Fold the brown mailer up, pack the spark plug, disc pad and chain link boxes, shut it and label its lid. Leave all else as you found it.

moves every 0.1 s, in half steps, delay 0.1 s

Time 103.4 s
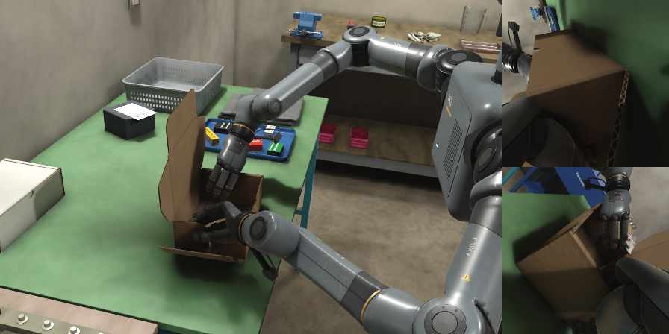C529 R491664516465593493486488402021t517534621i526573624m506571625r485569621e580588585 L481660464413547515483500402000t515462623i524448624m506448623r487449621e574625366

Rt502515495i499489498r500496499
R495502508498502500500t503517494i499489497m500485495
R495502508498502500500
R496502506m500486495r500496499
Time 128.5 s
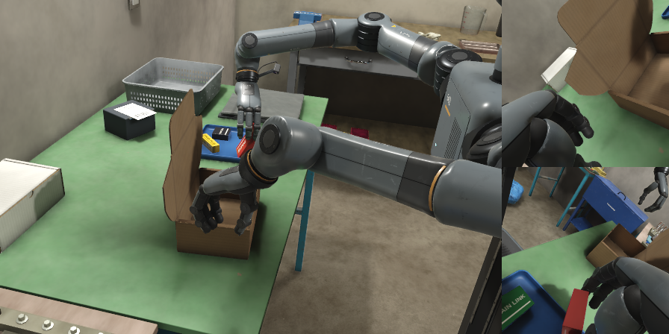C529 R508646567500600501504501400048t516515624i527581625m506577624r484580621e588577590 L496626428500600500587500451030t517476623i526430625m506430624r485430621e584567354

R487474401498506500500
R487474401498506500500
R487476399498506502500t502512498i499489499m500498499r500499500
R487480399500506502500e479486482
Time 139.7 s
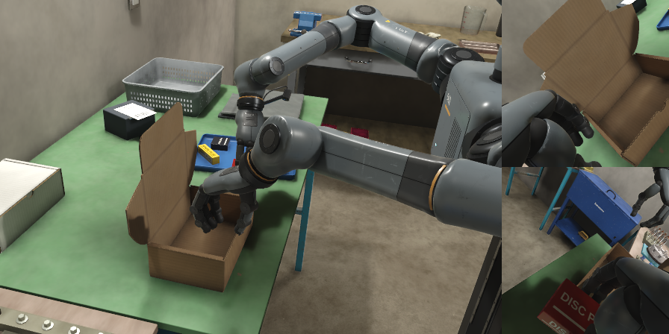C529 R508640507500600500493500400050t517514623i527581625m506580625r485579621e577570580 L497626428500600500587500451030t517476623i526430625m506430624r485430621e584567354

R449482422500516500500e452490446
R446496418500514500500e450500440
R446500416498512502500e451504434
R450504418500512502500e455506431
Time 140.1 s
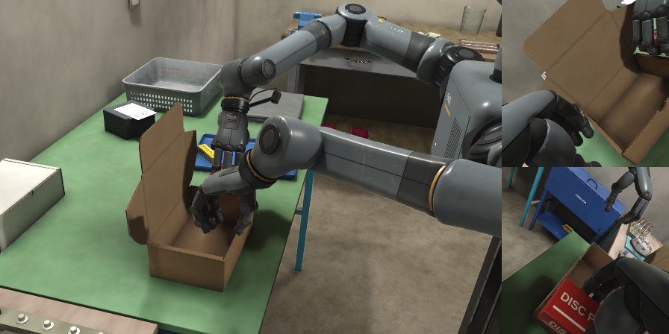C529 R496638489501600500483500402050t517514623i527581625m506580625r485579621e566569566 L496626427500600500587500451030t517476623i526430625m506430624r485430621e584567354

R455520427500512502500e461512433
R462540439500510502500e466522439
R474562464e479534460
R489578487e486540477
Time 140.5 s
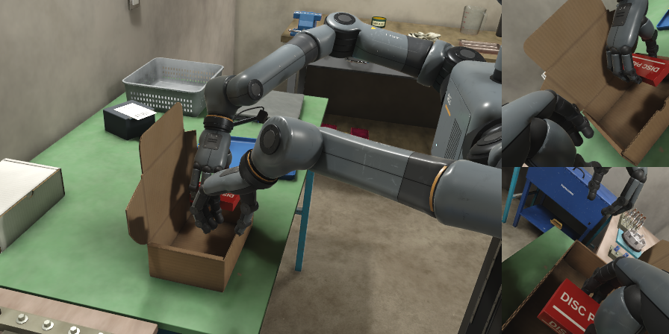C529 R488646476501600500476501403050t517514623i527581625m506580625r485579621e558574553 L496626427500600500587500451030t517476623i526430625m506430624r485430621e584567354

R498584500
R502578500
R502558500
R500536500
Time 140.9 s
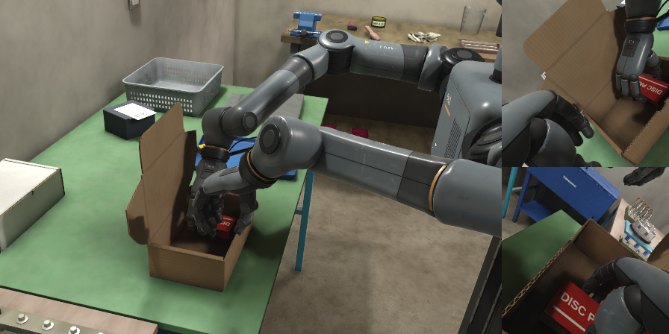C529 R488663476500600500476500403050t517514623i527581625m506580625r485579621e556584551 L496626427500600500587500451030t517476623i526430625m506430624r485430621e584567354

R500516500
hold
hold
hold
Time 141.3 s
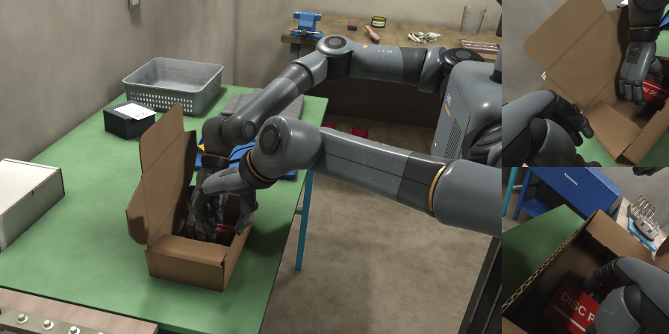C529 R488665476500600500476500403050t517514623i527581625m506580625r485579621e556585551 L496626427500600500587500451030t517476623i526430625m506430624r485430621e584567354

hold
hold
R502498500500502500500
R502500500t500508499i500497499m500496499r500499500 L498502502500506502500t500501500i500499500
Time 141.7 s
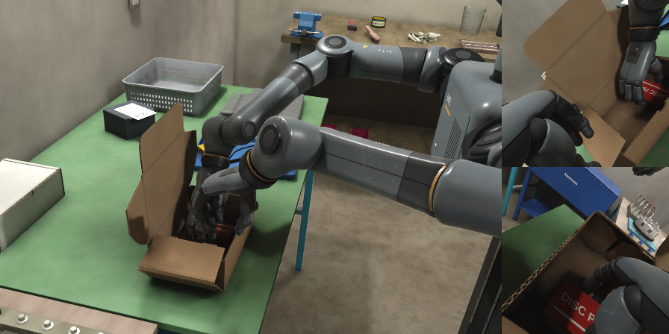C529 R488665476500600500476500403050t517514623i527581625m506580625r485579621e556585551 L496626427500600500587500451030t517476623i526430625m506430624r485430621e584567354

R500502500t500499500i500499500m500499500r500499500 L492506505497518508500
R500500500i500501500m500501500r500501500 L487510509495526512500
R500498500t500499500i500502500m500502500r500502500 L485512509497528514500
R500490502t500499500i500503500m500503500r500503500 L485514509497526514500
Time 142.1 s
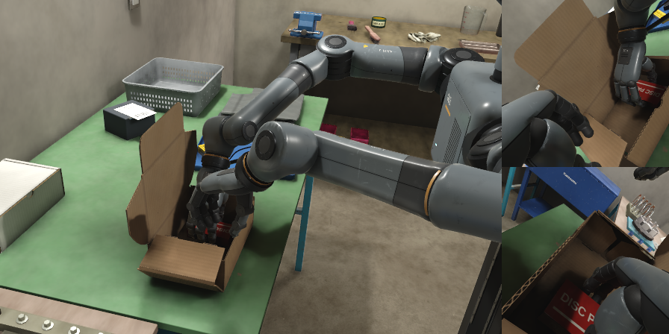C529 R488665476500600500475500403053t517512623i527582625m506581625r484580621e556585551 L494627429493600498579504439031t517477623i526429625m506430624r485430621e583568354

R500480500t500498500i500503500m500503500r500503500 L485512509497526512500
R502458500t500493500i501507500m500507500r499507500e502470504 L485510509497528512500
R502428500i500504500e505452508 L485512507495528514500
R503408508500502500500i500503500 L487512507495528514500
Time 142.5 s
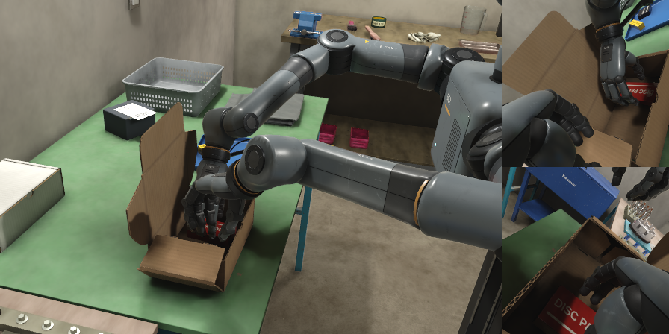C529 R488658476500600500475500403062t517508624i527587625m506586625r484585621e557582551 L490630431483599498564510424031t517477623i526429625m506430624r485430621e581571354

R508410523500508500500r500502500 L487510509497528512500
R515432547500518500500 L485510509497526512500
R521464574500528500500e544442559 L485510509497526514500
R528488588500534498500e552444562 L487512509495528514500
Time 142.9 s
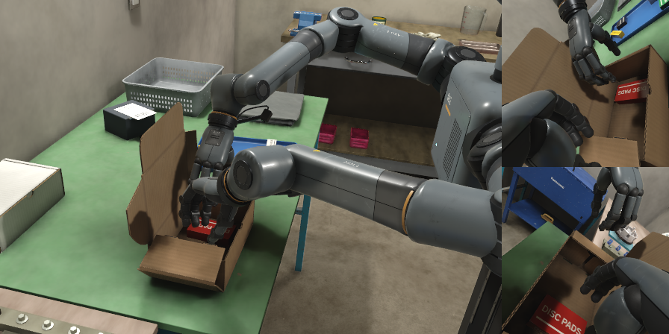C529 R490641483499600500466500406067t517505623i527588625m506589625r484588621e561570559 L487633432474596500546513412031t517477623i526429625m506430624r485430621e578573355

R530496590498536498500e554450556 L485512509495528512500
R528498588500536500500 L485512507497528512500
R528498588500536500500 L485512507497528514500
R528500586500534500500 L485512507497528514500
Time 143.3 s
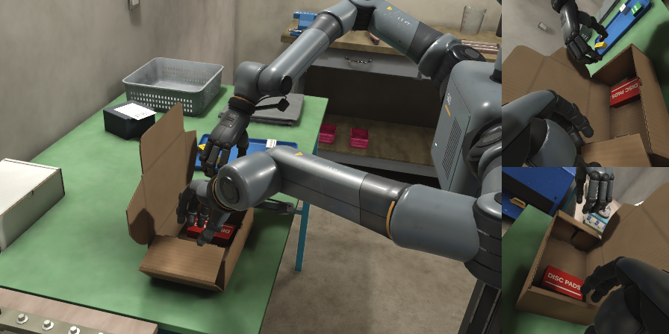C529 R497640506499600500438499421067t517505623i527588625m506589625r484588621e577556574 L483636435463593505522514403031t517477623i526429625m506430624r485430621e573577356

R528504584500534498500e552460526 L485510507495528512500
R525510578500536498500e547470521 L485512507495526512500
R521520568502536498500e540500531 L483518507497526514500
R520530558502534498500e537534545 L483520507497528514500
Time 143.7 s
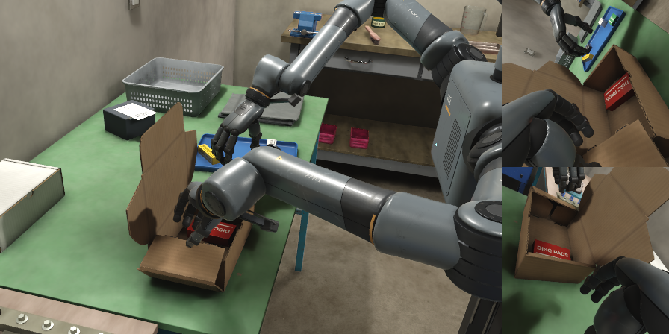C529 R502642521500600500422500438067t517505623i527588625m506589625r484588621e585550578 L480638436457590510503512401031t517477623i526429625m506430624r485430621e570580357

R518536553500536500500 L483518507495528512500
R517542549500536502500 L485522507495526512500
R515546547500534500500 L490532505497520510500
R513550539500530500500 L492540501497514508500
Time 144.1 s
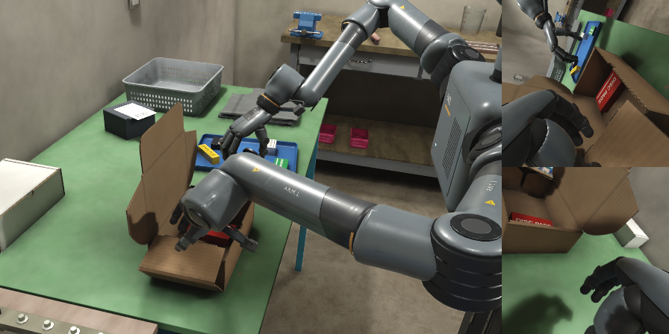C529 R506652534500600500407500464067t517505623i527588625m506589625r484588621e594561589 L476644438451586517480508402031t517477623i526429625m506430624r485430621e565588360

R508550525500520500500 L494542500498510506500e489520509
R505552512500510500500 L496546500500506502500e494516506
R502554504 L498546500
R498544502 L502550502t503498501
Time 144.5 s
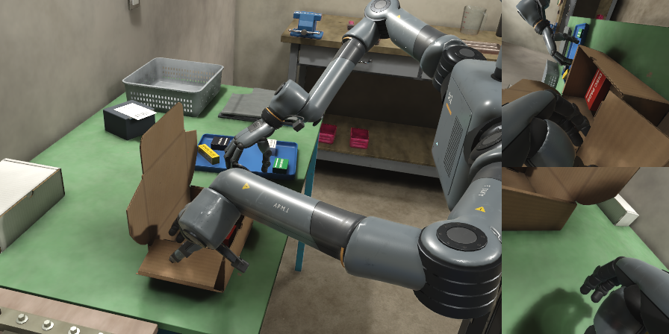C529 R508662537500600500404500474067t517505623i527588625m506589625r484588621e594567591 L475651438449584519475507403033t513480623i526429625m506430624r485430621e564591361

R494518500 Lt504497501
Lt502497500
Lt501493499i500503500m500501500
Lt501492499i500504500m500502500
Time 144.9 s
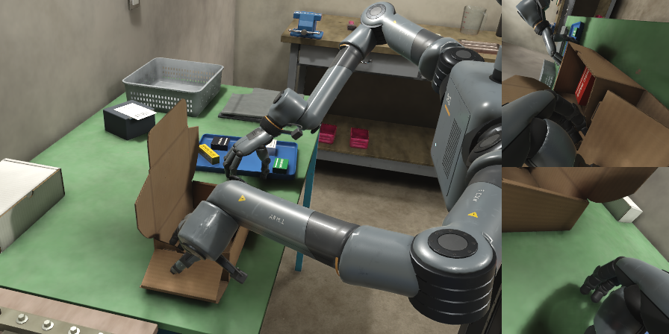C529 R507665537500600500404500473067t517505623i527588625m506589625r484588621e593572592 L475656438450584519475507403033t516479624i526430625m506430624r485428621e563594362

hold
Lt501495499
R500502502 L500500502r500501500
R501500510 L500486504t501496500
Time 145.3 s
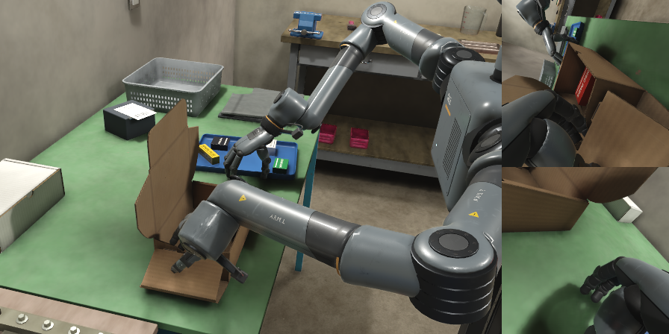C529 R507665537500600500404500473067t517505623i527588625m506589625r484588621e593571592 L475656438450584519475507403030t516478624i525433625m506430624r485428621e563593362

R501500520 L502470506t501497500i500499500
R500500524500502500500 L502460504t501499500
R498500528500504500500t499500500 L504460502t500501500i500497500m500499500
R495500536500504500500 L506462500t500502500m500498500
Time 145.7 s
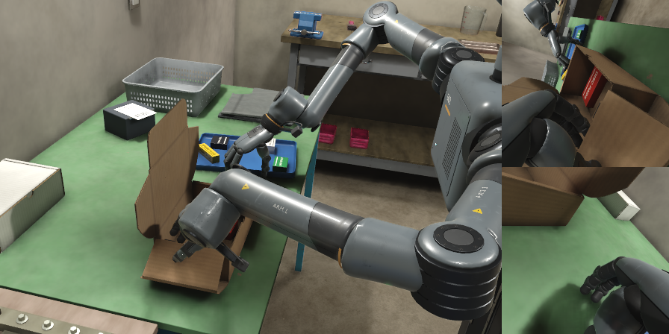C529 R507666542500600500403500474067t518505623i527588625m506589625r484589621e594571592 L475649439450585519475507403026t517475623i525432625m506431624r485429621e564591361

R493500546500504500500 L504462498t500502500
R492498552500506500500 L504462496
R490498555500506500500e508488501 L506462496
R492500558500506500500e508488501 L506462496
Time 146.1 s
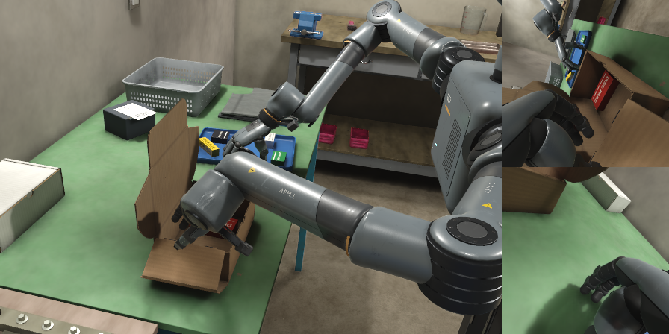C529 R505666552500600500402500478068t517505623i527588625m506589625r484589621e597570593 L476641438450585519475507403030t517477623i526430625m506429624r485429621e565588360

R492500558500506500500e506492500 L506462496
R492500554500506500500e506492500 L504462496
R493500548502506500500 L504466498
R493498540 L502480498
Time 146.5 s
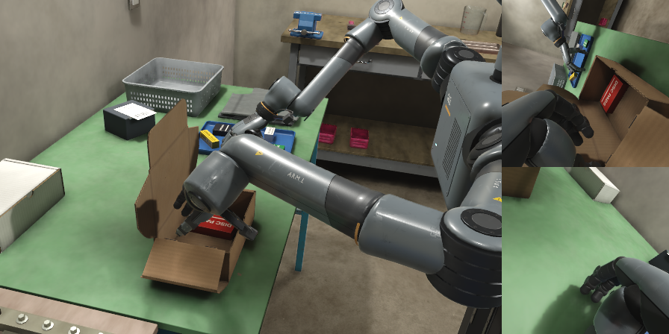C529 R503666565500600500401500483067t517505623i527588625m506589625r484589621e598568593 L478632438450585519475507403031t517477623i526430625m506429624r485429621e567584359

R496498528500502500500 L500492498
R497500516
L500500500
hold
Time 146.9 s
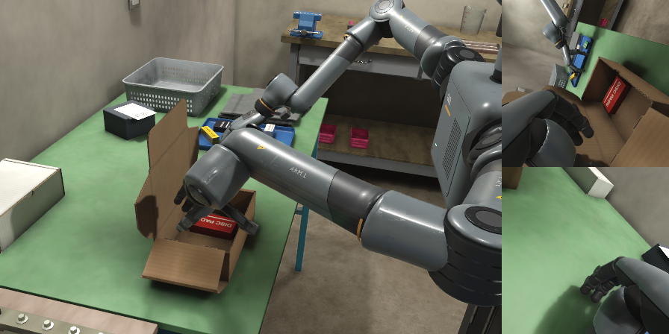C529 R502666569500600500401500484067t517505623i527588625m506589625r484589621e598567593 L478631437450585519475507403031t517477623i526430625m506429624r485429621e567583359

hold
R496466474502498502500t500506500i500495500m500494500r501494500e510494503 L500500500504500498500t500506500i501494500m500494500r500495500
R490434447502492504500t500512500i499490500m500489500r501489500e512484501 L498498498508500497500t500511500i501489500m500489500r499489500
R488434437504482506500t500512500i499489500m500488500r501488500e504480496 L498498496510500497500t500516500i501484500m500485500r499485500
R489452435507472509500t500511500i499489500m500488500r501488500 L498500496510500497500t500518500i502483500m500483500r498483500
